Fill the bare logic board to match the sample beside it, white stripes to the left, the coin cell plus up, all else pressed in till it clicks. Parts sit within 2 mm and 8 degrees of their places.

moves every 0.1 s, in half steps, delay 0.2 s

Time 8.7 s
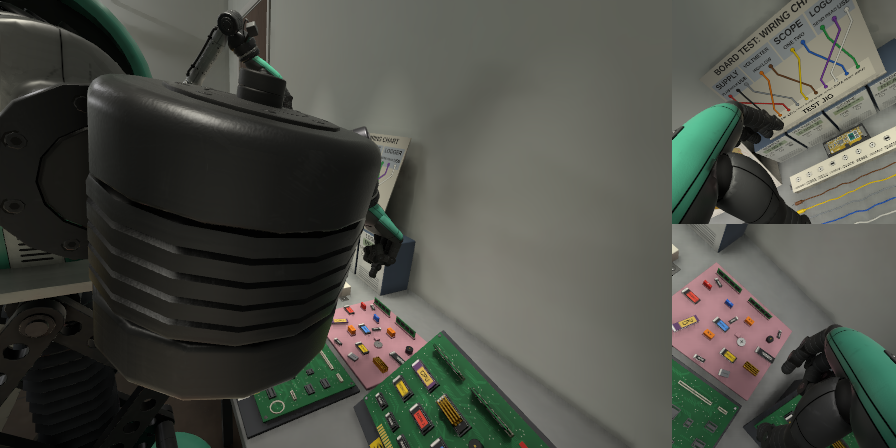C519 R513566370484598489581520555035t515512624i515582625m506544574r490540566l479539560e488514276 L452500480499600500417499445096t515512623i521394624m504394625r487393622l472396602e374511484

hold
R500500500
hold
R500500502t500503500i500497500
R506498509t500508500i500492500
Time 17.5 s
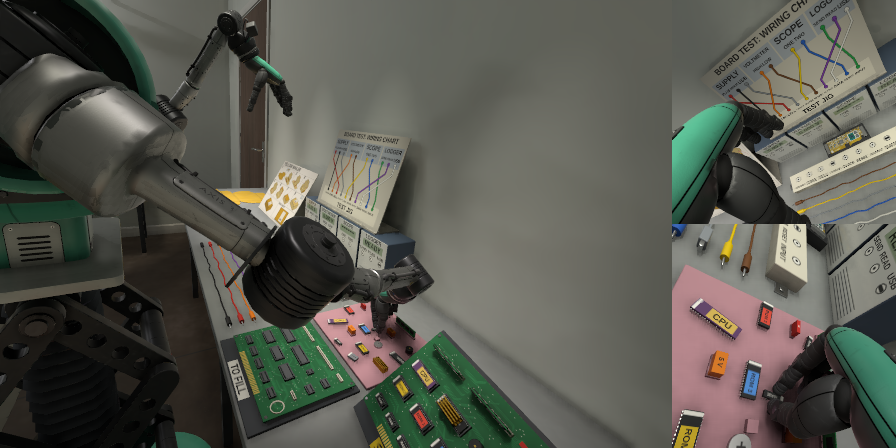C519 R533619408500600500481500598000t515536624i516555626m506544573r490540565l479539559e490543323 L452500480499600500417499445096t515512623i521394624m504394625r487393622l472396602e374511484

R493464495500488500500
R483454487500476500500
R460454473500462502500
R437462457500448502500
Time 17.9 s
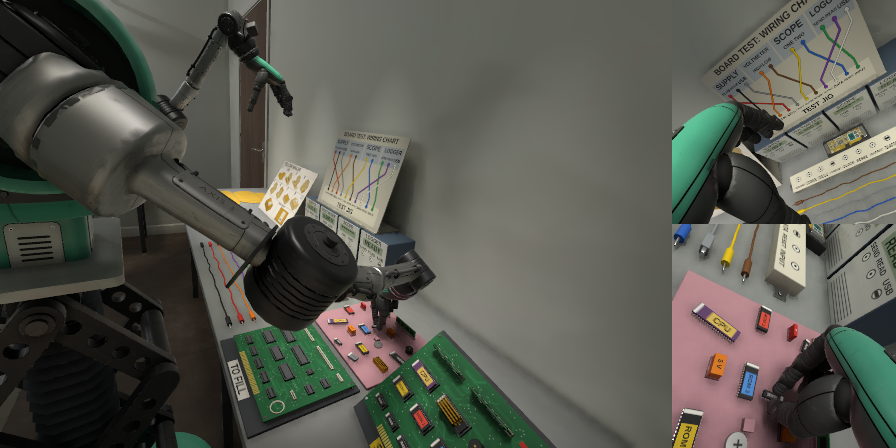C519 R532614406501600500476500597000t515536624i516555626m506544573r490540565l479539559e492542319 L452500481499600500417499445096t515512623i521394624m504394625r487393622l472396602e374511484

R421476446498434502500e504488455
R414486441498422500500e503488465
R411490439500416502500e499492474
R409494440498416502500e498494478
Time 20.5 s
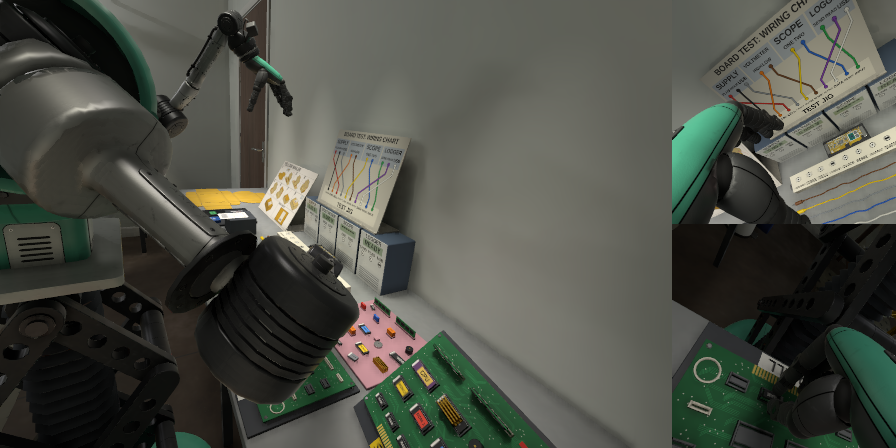C519 R473615363501600500408500462000t515536624i516555626m506544573r490540565l479539559e489540299 L452500480499600500417499445096t515512623i521394624m504394625r487393622l472396602e374511484

hold
hold
R500500500t501505499i500496499m500500499
Rt502510497i502491497m500500498r500501498l500500499
R500504500t503516495i503485494m500500497r500500497l500500497
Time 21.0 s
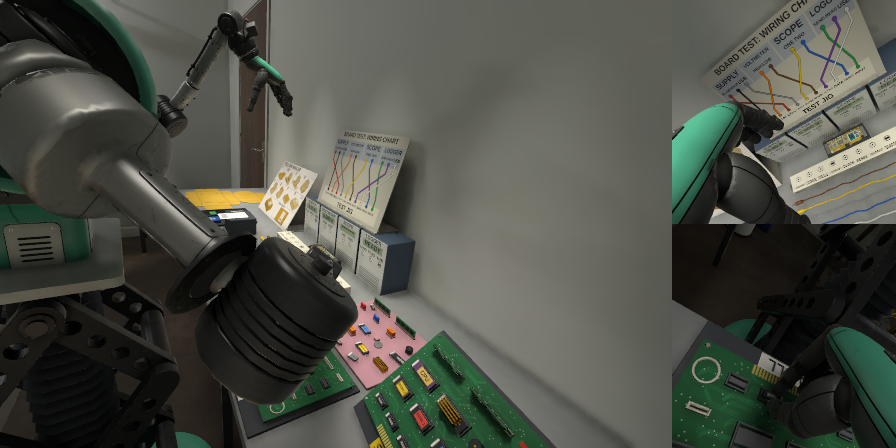C519 R473616363500600500408500462000t515536624i516555626m506544573r490540565l479539559e489540299 L452500480499600500417499445096t515512623i521394624m504394625r487393622l472396602e374511484

R500506500t502518493i503482492m500500497l501500497
R500508500t502516494i502485494m500500497r500500497
R500508500t502510497i502491497m500500497r500500497l501501498
Rt501506498i501494498m500500497r500501498l500501498
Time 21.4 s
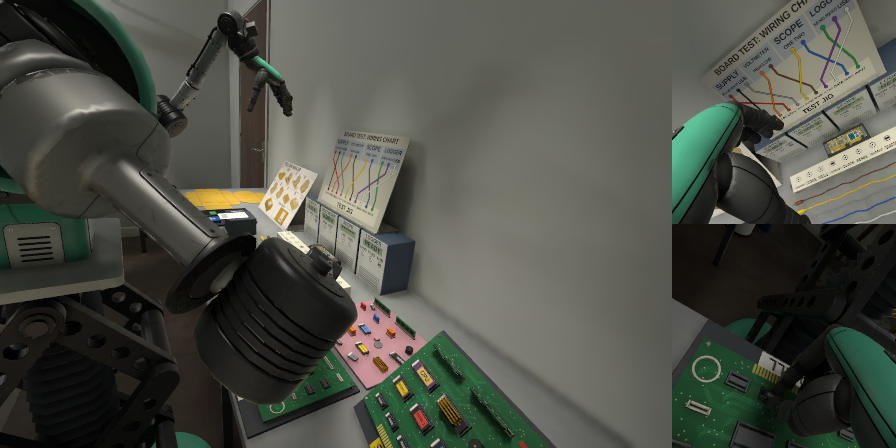C519 R473616364501600500408500462000t515539624i516553625m506544569r490540562l479539556e489541299 L452500481500600500417499445096t515512623i521394624m504394625r487393622l472396602e374511484

R500508498m500500499
hold
hold
R500504500t501506498i501493498l500500501
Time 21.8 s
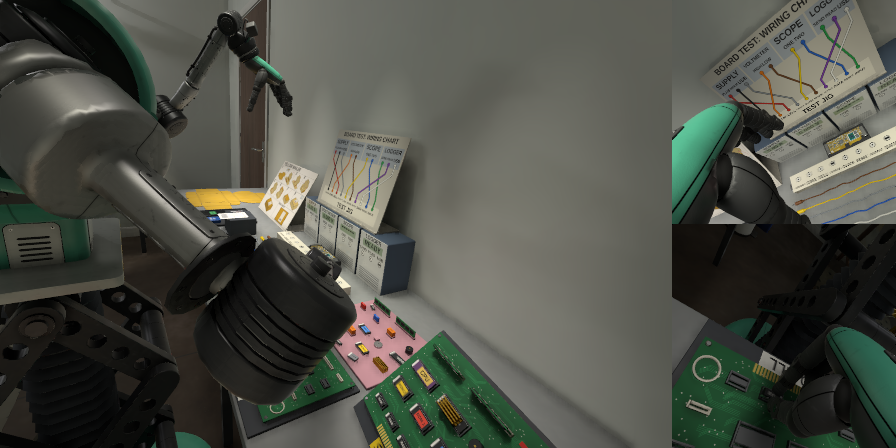C519 R473617363501600500408501462000t515538624i516554626m506544567r491541560l479540554e489541299 L452500480499600500417499445096t515512623i521394624m504394625r487393622l472396602e374511484

R500500500t500502499i500498499
R500498500t500499500i500501500l501500500
R500496500l500500499
R500488500t500498500i500502500
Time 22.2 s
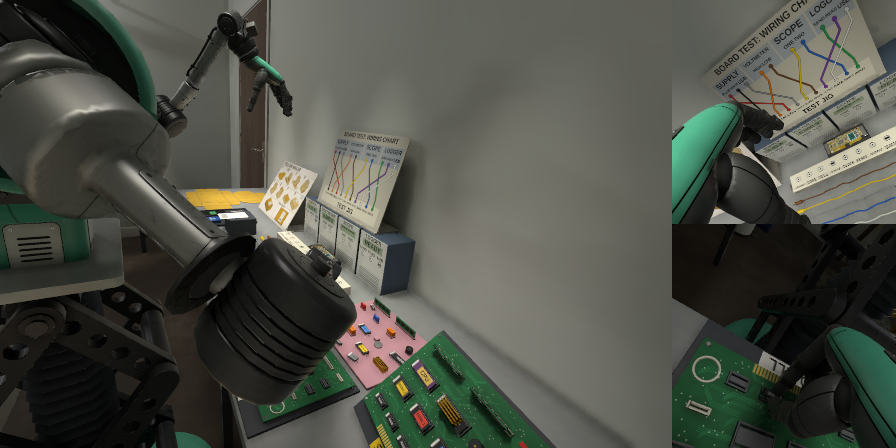C519 R473616363501600500408501462000t515537624i516555626m506544567r491541560l479540555e489541299 L452500480499600500417499445096t515512623i521394624m504394625r487393622l472396602e374511484

R500480500500502500500t500497500i500503500
R505472505500510500500t500494500i499507499m500500501r500500501l500500501
R512464510500522502500t500489501i499512500m500499503r500500502l500499503
R529466523500536502500t500488501i499513500m500500505r499500503l500499504
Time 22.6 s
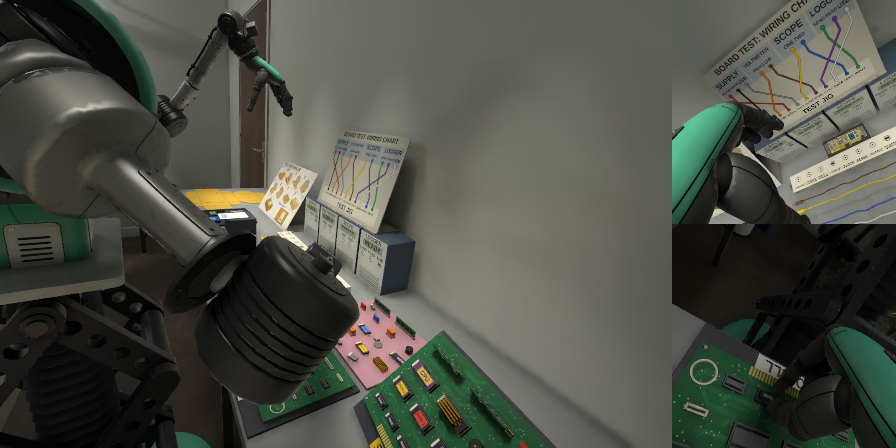C519 R474613364501600500407501464002t515534624i516558626m506544568r491541560l478540554e489539298 L452500481499600500417499445096t515512623i521394624m504394625r487393622l472396602e374511484

R544472537500546500500t500492500m500499504r499501503l501499504
R553482545500558500500m500500502r500500502l501500502
R558490548500568500500m500500502r500500502l501500502
R560496548500574500500l500500501
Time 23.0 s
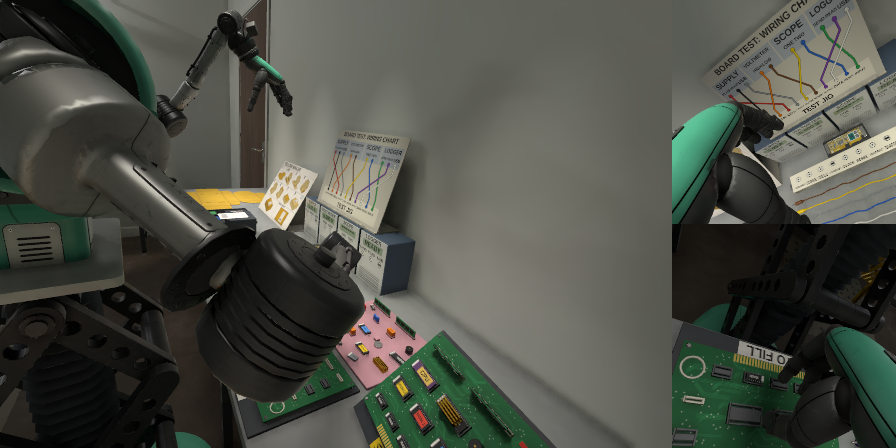C519 R481607371500600500400500496018t515523624i515571626m506543573r490541563l479539558e490538297 L452500480499600500417499445096t515512623i521394624m504394625r487393622l472396602e374511484

R560498548500574500500r500500502l500500501e502496500
R560498548500574500500r500499501
R560500550502572498500r500499501
R558504550502564498500
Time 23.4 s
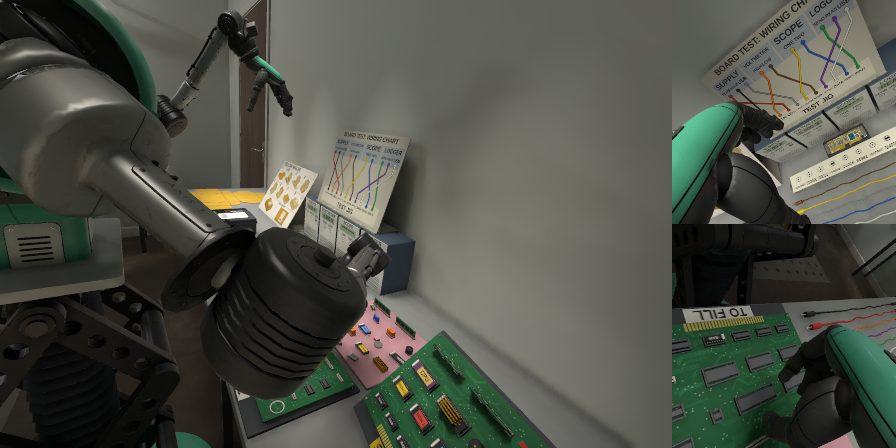C519 R494606381499600499412500548019t515523624i515571626m506543574r490541565l479539559e490537297 L452500480499600500417499445096t515512623i521394624m504394625r487393622l472396602e374511484

R556508548502554498500
R549512542500542498500
R539518531500530498500
R524522518502516498500
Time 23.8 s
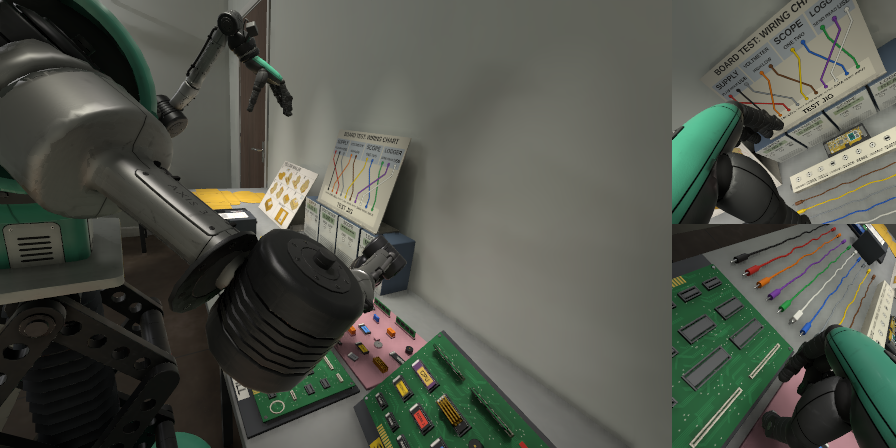C519 R505607392499600499438500578019t515523624i515571626m506543574r490540566l479539559e490539301 L452500480499600500417499445096t515512623i521394624m504394625r487393622l472396602e374511484

R510522508
R502514502
hold
hold
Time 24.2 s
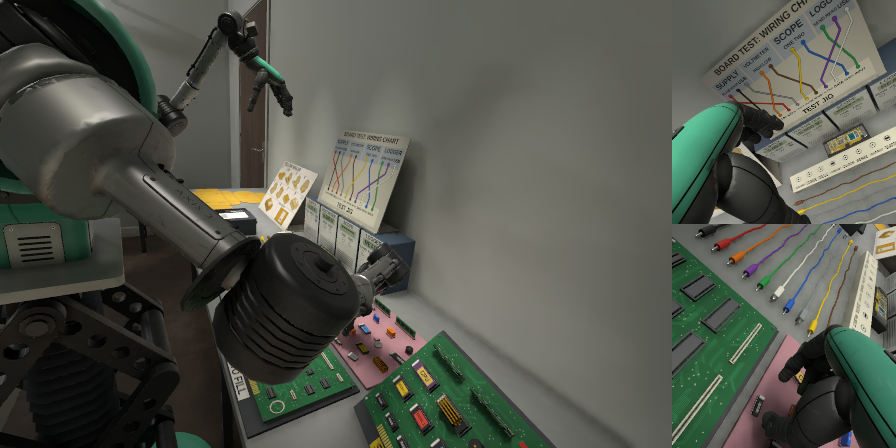C519 R508611394499600500444500583019t515523624i515571626m506543574r490540566l479539559e490541304 L452500480499600500417499445096t515512623i521394624m504394625r487393622l472396602e374511484

R498500500500500500500
R500502498
R501512496500502500500
R501522494
R499530494500502500500
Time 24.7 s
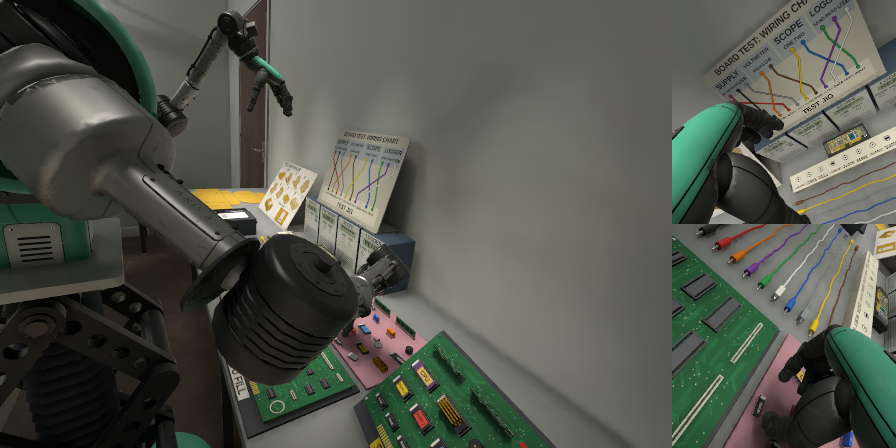C519 R508612394500600500444500583019t515523624i515571626m506543574r490540566l479539559e489542303 L452500481499600500417499445096t515512623i521394624m504394625r487393622l472396602e374511484

R499530496
R500524498
R500516500
R500508500
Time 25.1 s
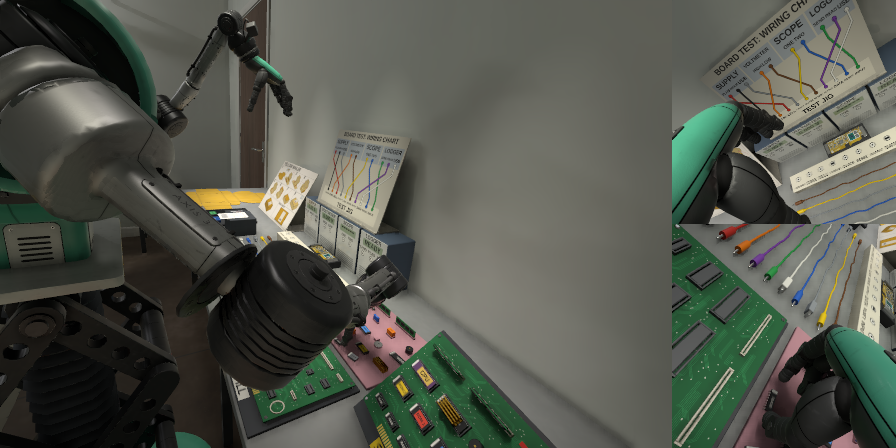C519 R508617393499600500445500583019t515523624i515571626m506543574r490540566l479539559e488543304 L452500480499600500417499445096t515512623i521394624m504394625r487393622l472396602e374511484

hold
hold
hold
Rt501504501i500495500
hold
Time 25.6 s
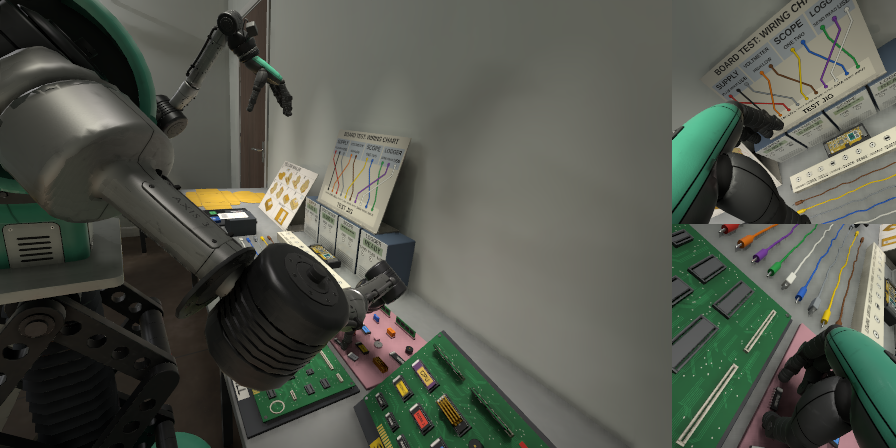C519 R508619393499600500445499583019t515523624i515571626m506543574r490540566l479539559e488544305 L452500480500600500417499445096t515512623i521394624m504394625r487393622l472396602e374511484

Rt500504500i500494500
Rt500506500i500493500
Rt500506500i500494500
Rt500505500i501493500
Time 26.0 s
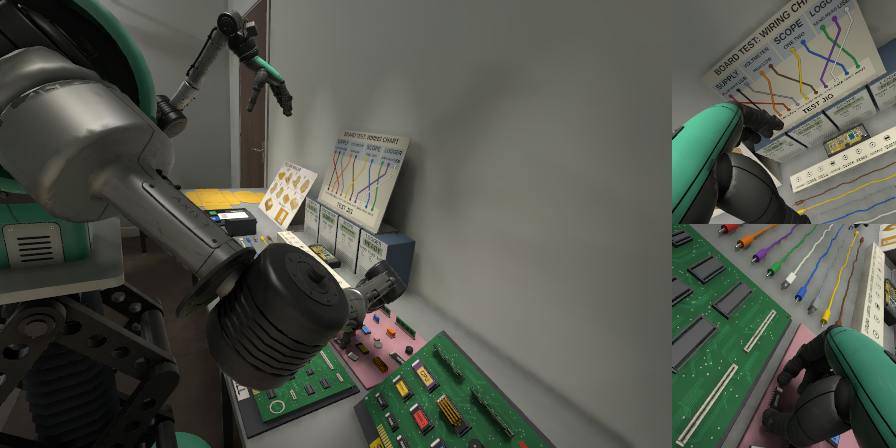C519 R508619393499600500445499583012t515527625i515566626m506543574r490540566l479539559e488544305 L452500480499600500417499445096t515512623i521394624m504394625r487393622l472396602e374511484

Rt500501499i501496499
Rm500500499r500500499
Rl500500499
Ri500497499
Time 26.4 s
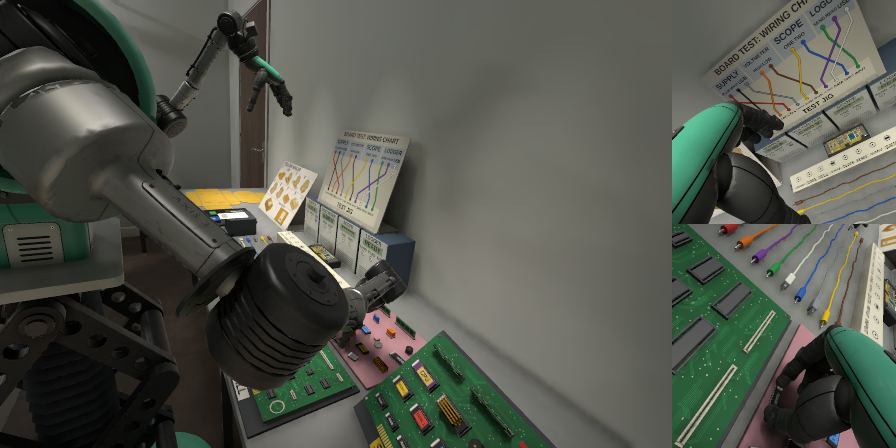C519 R508619393499600500445499583010t515529625i516564626m506543574r490540566l479539559e488544305 L452500481499600500417499445096t515512623i521394624m504394625r487393622l472396602e374511484

hold
hold
hold
hold
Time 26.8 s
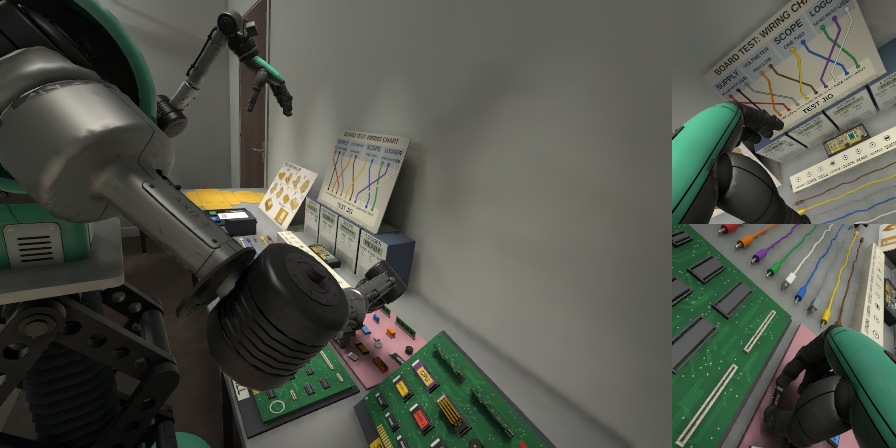C519 R508619393499600500445499583010t515528624i515564626m506543573r490540565l479539559e488544305 L452500481499600500417499445096t515512623i521394624m504394625r487393622l472396602e374511484

R500498498
R500488498
R498474498
R494456499500502500500e508476480
R475450495500504500500
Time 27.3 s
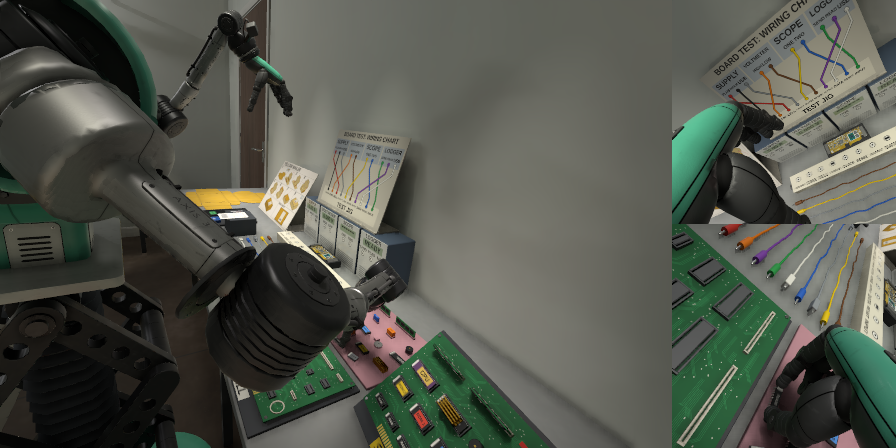C519 R508617393499600500445500583010t515528624i515563626m506543573r490540565l479539559e488543303 L452500481499600500417499445096t515512623i521394624m504394625r487393622l472396602e374511484

R448452485500506500500
R422466476500508500500
R407478473500508500500
R401490472500506500500
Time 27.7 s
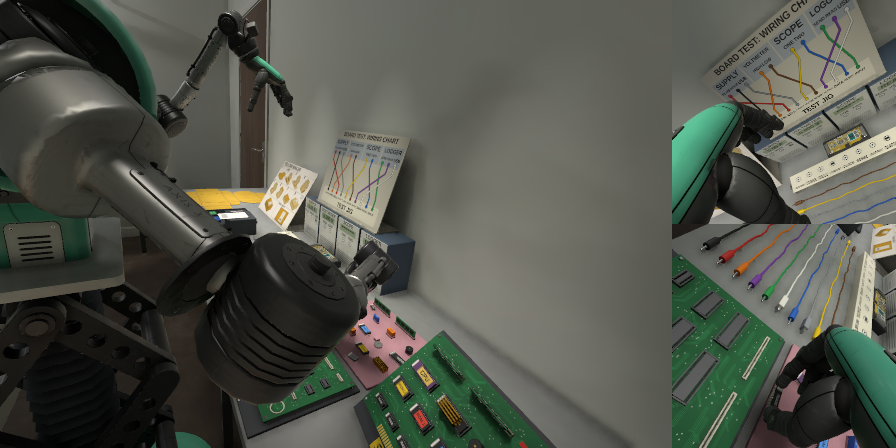C519 R499607390500600500449500586010t515528624i515563626m506543573r490540565l479539559e488538294 L452500481499600499417499445096t515512623i521394624m504394625r487393622l472396602e374511484

R401496472500506502500
R401502474500506502500
R403508474500508502500
R418518477500506500500
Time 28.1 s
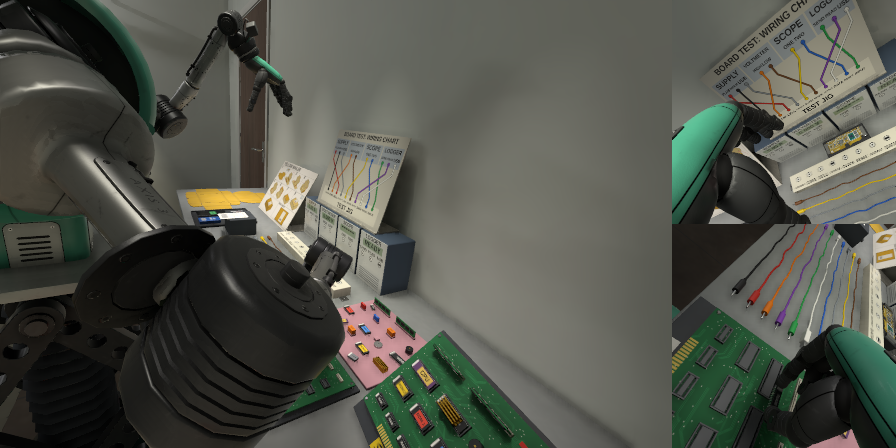C519 R478606384500600500453500588010t515528624i515563626m506543573r490540565l479539559e484535283 L452500480499600499417499445096t515512623i521394624m504394625r487393622l472396602e374511484

R440530483498504500500
R466536490
R485532495500502502500
R496522499
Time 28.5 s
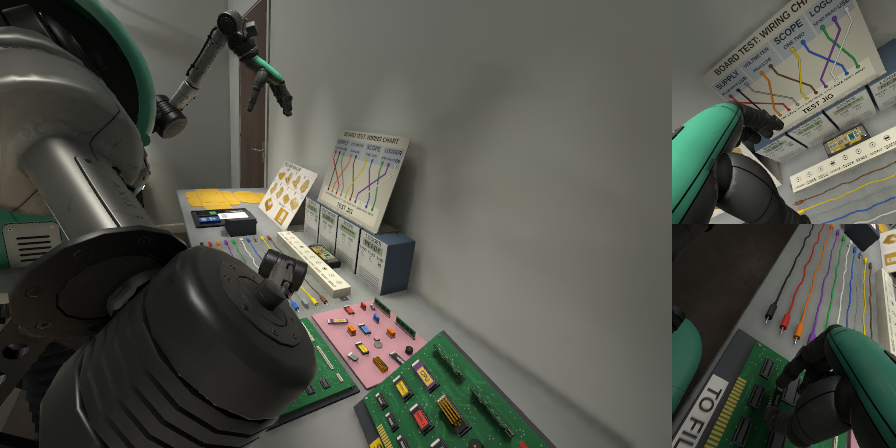C519 R465612380500600499456501590010t515528624i515563626m506543573r490540565l479539559e481536280 L452500480499600500417499445096t515512623i521394624m504394625r487393622l472396602e374511484

hold
hold
hold
hold
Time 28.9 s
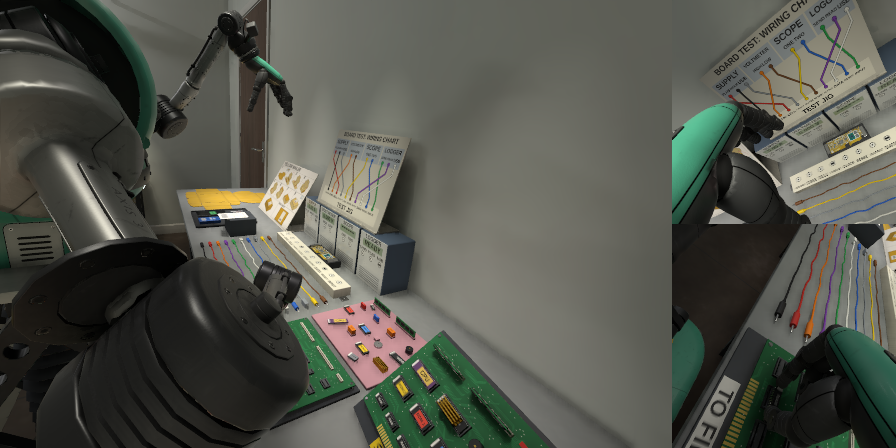C519 R464615380499600500457500590010t515528624i515563626m506543573r490540565l479539559e480537280 L452500480499600500417499445096t515512623i521394624m504394625r487393622l472396602e374511484

R500502500
R498504500500498500500
R498508502
R501510504
R501508504
hold
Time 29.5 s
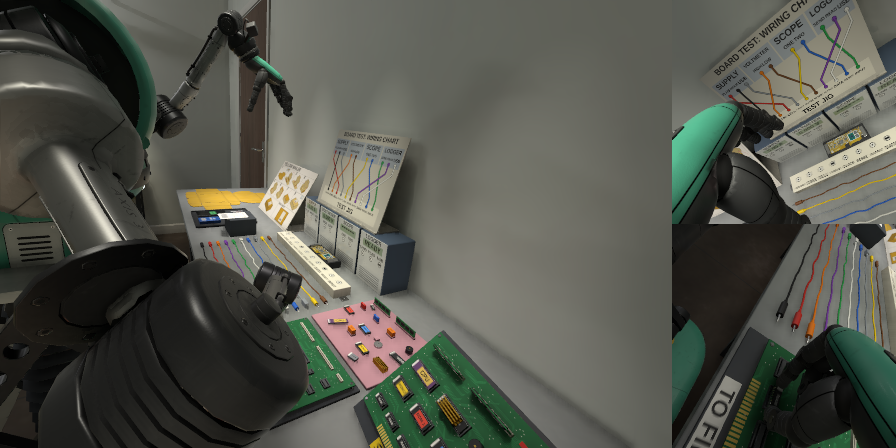C519 R464616380499600500456500590010t515528624i515563626m506543573r490540565l479539559e480538280 L452500480499600500417499445096t515512623i521394624m504394625r487393622l472396602e374511484

hold
hold
Rt501508499i500495499m500500499r500500499
R500502500t501514497i501489497m500500497r500500497l501501498
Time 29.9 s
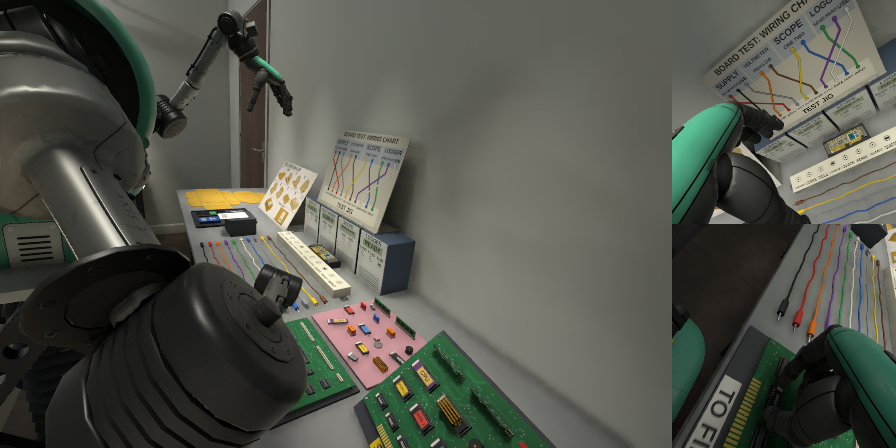C519 R464617380499600500456500590010t515528624i515563626m506543573r490540565l479539559e480538281 L452500480499600500417499445096t515512623i521394624m504394625r487393622l472396602e374511484

R500504500t502519494i503483494
R500506500m500500497r500500497l501501497
R500510500t502519494m500500497r500500497
R500510500t501517495m500500497l500500498
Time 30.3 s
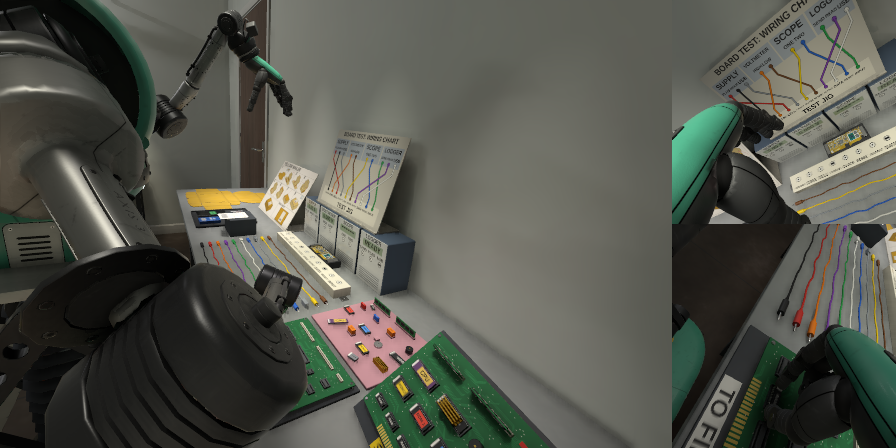C519 R464617380499600500456500590007t516530624i516562625m507544570r490540562l479540557e480538281 L452500480499600500417499445096t515512623i521394624m504394625r487393622l472396602e374511484

R500510500i502484495m500500497r500500497l500500498
hold
Rt502519494i502485495m500500497r500501497l500501498
hold
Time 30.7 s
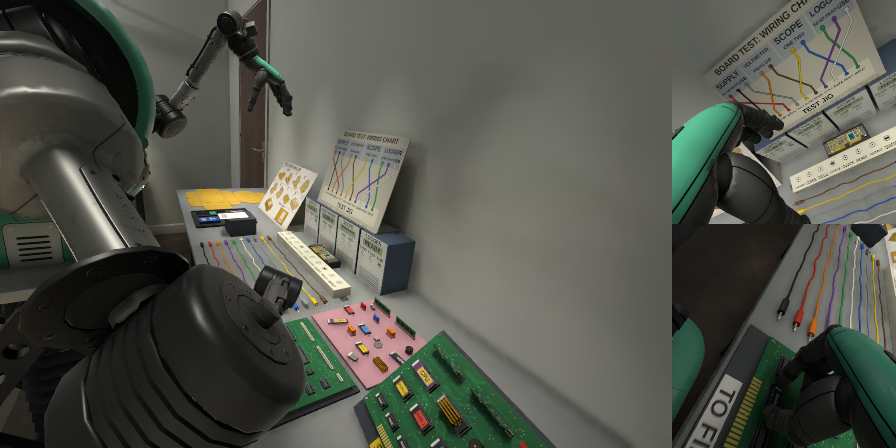C519 R464617380499600500456500590008t516529624i516561625m507544567r490540559l479540554e480539281 L452500480500600500417499445096t515512623i521394624m504394625r487393622l472396602e374511484

R500508498t501514496i501489496
R500506498t500505499i500496499m500500501r500500501l500499500
R500502498t500499500i500501500m500500502r500499501l500499501
R502500500t500499500
R502496500t500498500i500501500
R500488500t500498500i500502500
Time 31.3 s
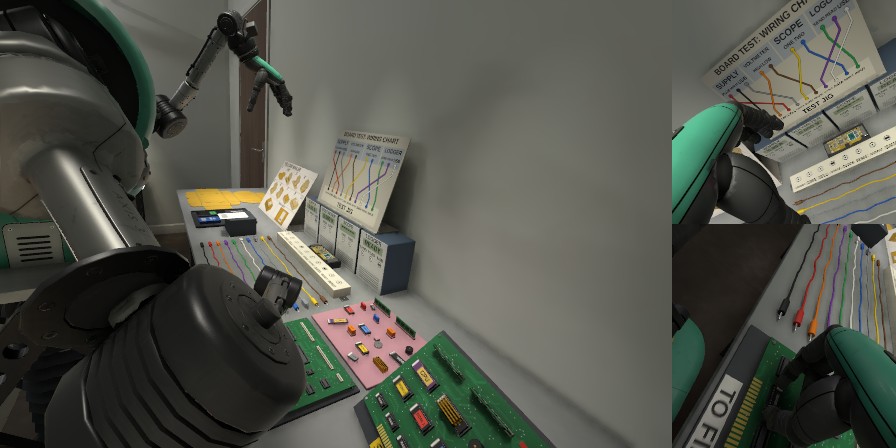C519 R464617380499600500456500590010t515528624i515563625m507544566r490540558l478540553e480539281 L452500481499600500417499445096t515512623i521394624m504394625r487393622l472396602e374511484

R502478500500502498500t500496500i500503500
R512464500500512498500t500498500i500504500m500500501r500500501l501500501
R526456499500524500500m500500502r500500502l501499502
R553462498500540500500t500501500m500501504r500501505l501498503
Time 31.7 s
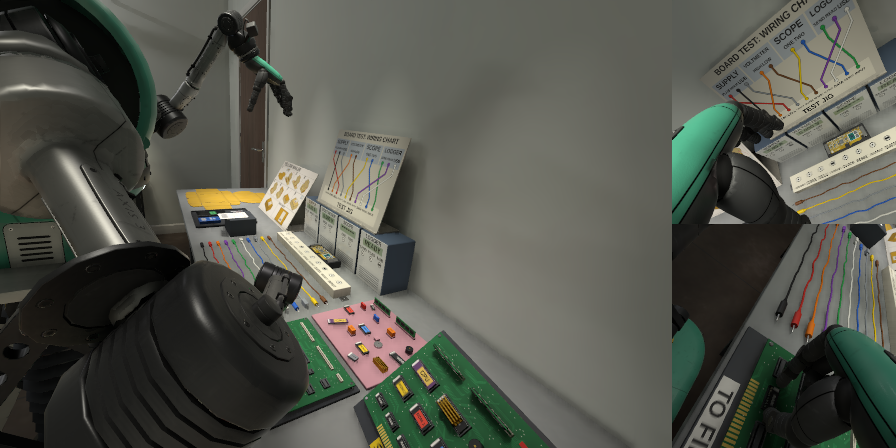C519 R465614380500600500457500590014t515525624i516565625m507544566r490540558l478540553e480537280 L452500481499600500417499445096t515512623i521394624m504394625r487393622l472396602e374511484

R577472500500552500500
R592482501502566500500m499501503r500500504l500500502
R600490501502578498500m499500502l500500502
R600496501500582498500i499500500m500500502r500500502e494512499
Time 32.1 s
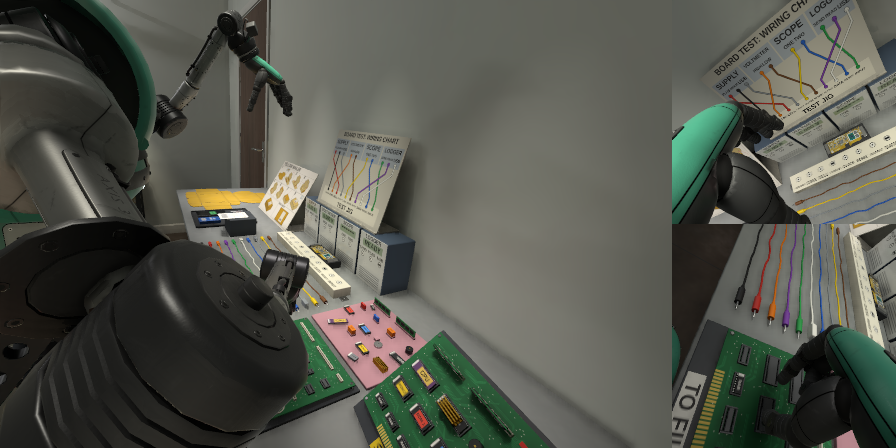C519 R475607380500600500482500598016t515525624i516568625m507544570r490541562l479538556e480533277 L452500480500600500417499445096t515512623i521394624m504394625r487393622l472396602e374511484

R600498499500582498500m500500502r500500502l500500502
R600500501500574498500m500500502
R598504500500562498500
R586510500500548498500l500501501
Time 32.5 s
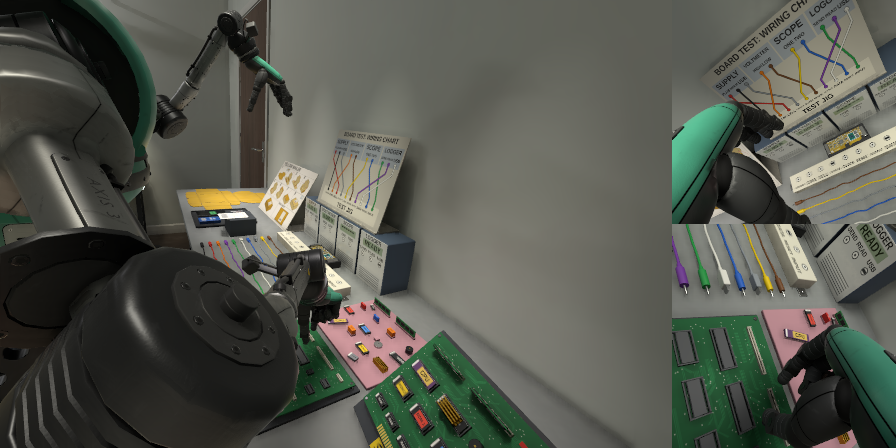C519 R498606381500600500545500590016t516525624i515568625m506544572r490540565l479538558e479536277 L452500480499600500417499445096t515512623i521394624m504394625r487393622l472396602e374511484

R569516501500534498500m500499501
R545522500500518498500
R522524500
R506518499
